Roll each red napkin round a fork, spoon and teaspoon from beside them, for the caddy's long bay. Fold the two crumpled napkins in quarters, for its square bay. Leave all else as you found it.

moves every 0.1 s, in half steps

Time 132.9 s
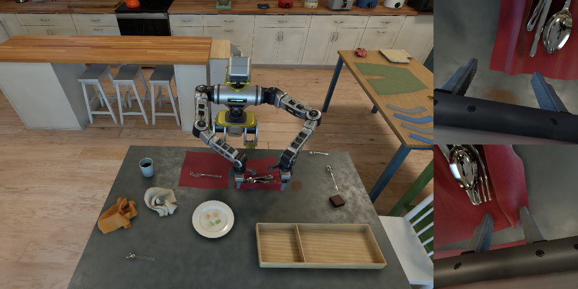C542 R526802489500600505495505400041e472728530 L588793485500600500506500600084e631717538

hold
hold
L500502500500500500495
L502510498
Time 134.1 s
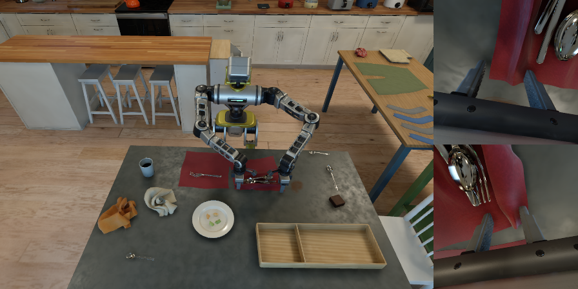C542 R527802488500600505495505400041e473728530 L588802483500600500506500600060e629721537

hold
hold
hold
L500502498
L500506498502500500497
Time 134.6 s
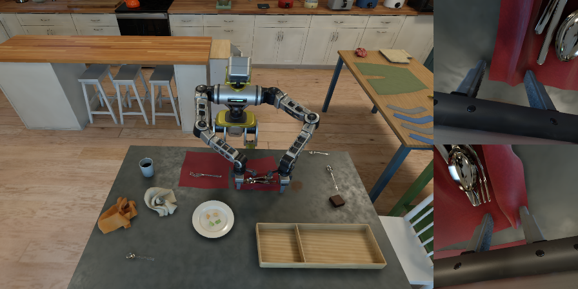C542 R527802488500600505495505400041e473728530 L588802484500600499506501600059e629721537

R498508500 L500508500
L500508500
L500510500
hold
R500510500 L500508500
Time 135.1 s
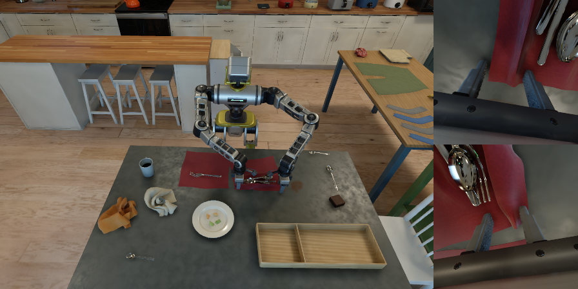C542 R527802488500600505495505400041e473728530 L588803484500600501506499600057e628722537

hold
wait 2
R498508500502500500497 L500508500498500500497
L500508498498500500496
hold
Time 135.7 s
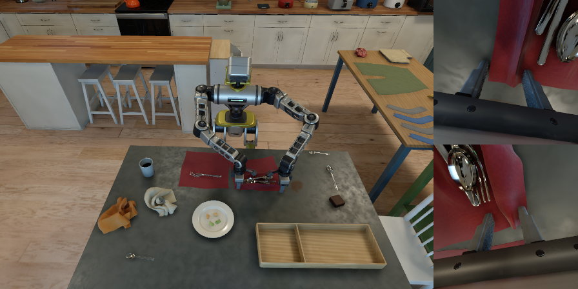C542 R527802488500600505495505400038e473728530 L588803483500600500506500600053e628722537

R500508500502500500497 L500508496498500500497
L500508496
R500508500502500500497 L500508496500500500497
L500508496
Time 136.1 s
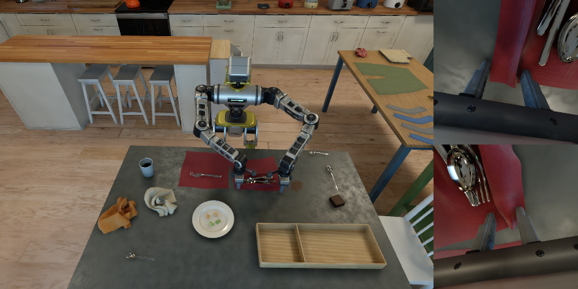C542 R527802488500600505495505400032e473728530 L588803483500600501506499600048e628722537

R498508502502500500497 L500508496498500500497
L500508496
R500508502502500500497 L502508496498500500497
hold
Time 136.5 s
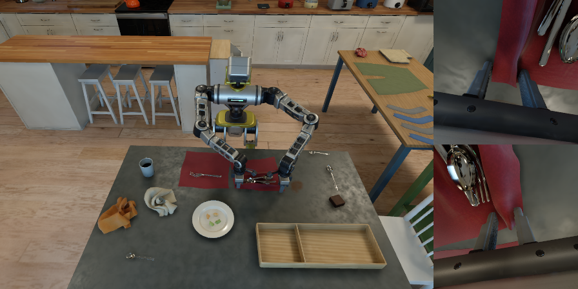C542 R526802488500600505495505400026e473728530 L588803482500600500506500600042e628722537

R500508502502500500497 L500508496500500500497
L500510496
R500508502502500500497 L500510496498500500497
hold
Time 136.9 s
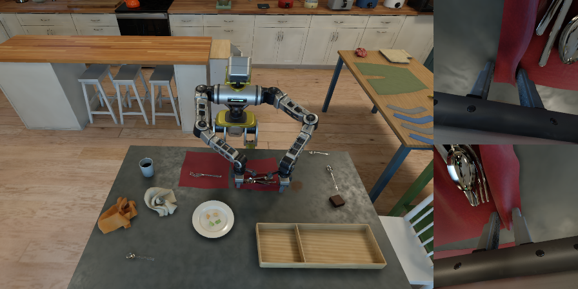C542 R526802488500600505495505400020e473728530 L588803482500600500506500600037e627722536

R500508502502500500497 L502508496498500500497
hold
R500508502502500500497 L502508498500500500497
hold
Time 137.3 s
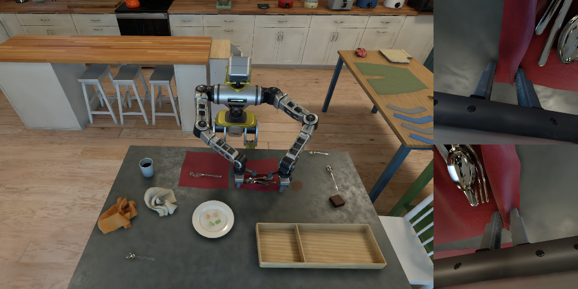C542 R526802488500600505494505400015e473729530 L588803482500600501506499600031e627722536

R500508500502500500497 L500508500498500500497
hold
R500508500500500500497 L502508498500500500497
hold
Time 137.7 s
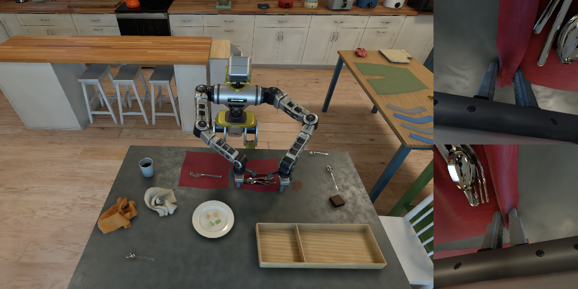C542 R527802488500600505494505400011e473729530 L588803481500600500506500600026e627722536

L500508500500500500497
hold
L500508500498500500497
hold
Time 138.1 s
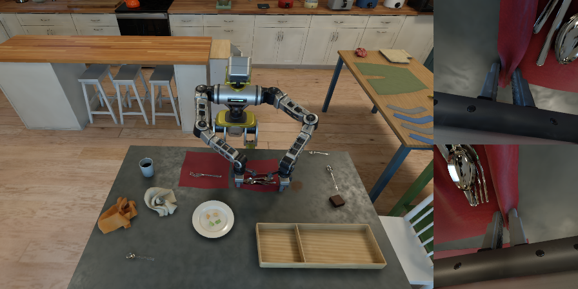C542 R527802488500600505494505400011e473728530 L588803482500600500506500600020e627722536

L502510500500500500497
hold
L502510500500500500497
R500510500
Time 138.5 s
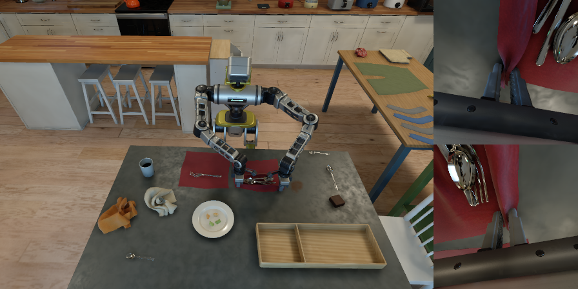C542 R526802488500600505494505400011e473728530 L588803482500600500506500600015e627722536

L500510498500500500497
hold
L502510500500500500497
L502510500
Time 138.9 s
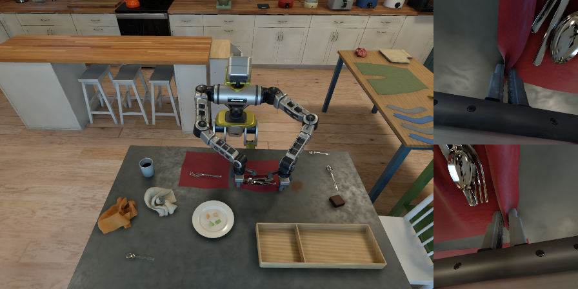C542 R526802488500600505494505400011e473729530 L588803481500600500506500600008e627722536

L502510500500500500497
R500508500
hold
hold
R500508500502500500497 L502510500500500500497
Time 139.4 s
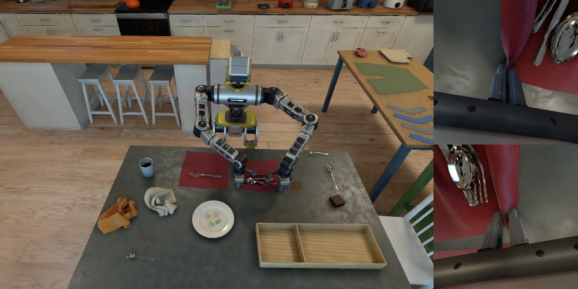C542 R526802488500600505494505400011e473728530 L588803481500600500506500600003e627722536

hold
R500510500500500500497
L502510500500500500505
R500510502502500500497
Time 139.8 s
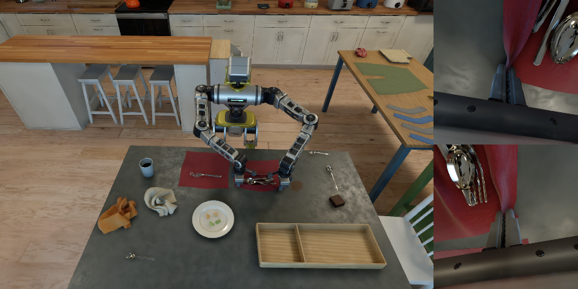C542 R526802488500600505494505400002e473728530 L588803481500600500506500600003e627722536

R500508502502500500500
hold
R500508502500500500505
hold
R500508500502500500500
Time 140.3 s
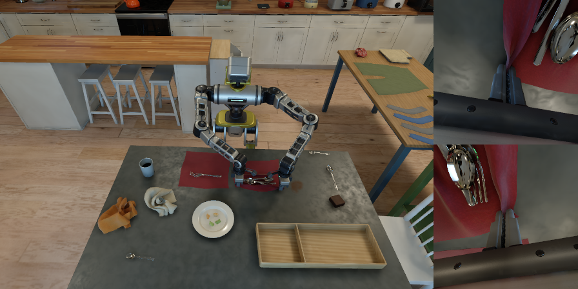C542 R526802488500600504494505400002e473728530 L588803481500600500506500600003e627722536

hold
hold
R500506502500500500500 L502506502
R500502500498500500500 L502502502498500498500
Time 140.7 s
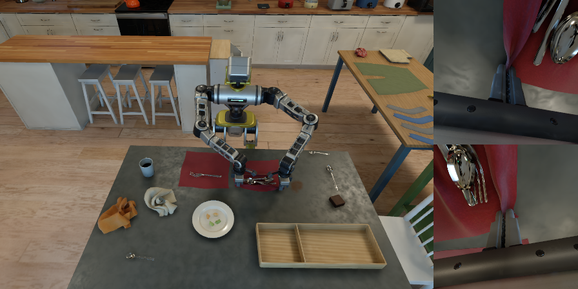C542 R526802488500600505494505400002e473728530 L588803481500600500506500600003e627722536

R500496500496500500500 L502496504496500498500
R500490500492500500500 L502488504494500500500
R500488500490500501500 L500484504494500500500
R498486498492500500500 L500482504494500500500
